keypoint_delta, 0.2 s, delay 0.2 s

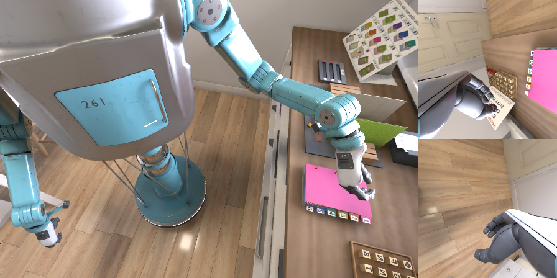R -610 846 124, -38 84 39, 11 46 -88, 40, tips 15 19 125, 21 74 125, 4 75 126. L 411 489 175, 81 55 -21, 39 -25 89, 12, tips 15 -33 124, 21 -60 125, 4 -60 125. Base. Camera 1464, 0 84 55, 100 0 0

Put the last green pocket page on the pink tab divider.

R501499502499498504499501495t500499500i500500501m500500500 L501500503499502495502499503t500500500 B426559587
